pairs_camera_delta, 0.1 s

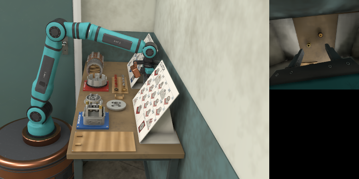R 76 -31 1719, -7 90 44, 23 44 -87, 73. Camera 776, 7 -90 -44

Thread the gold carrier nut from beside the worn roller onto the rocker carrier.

position x=-1 y=+14 z=+7 rotation rx=+0.0 ry=+0.1 rz=-0.1
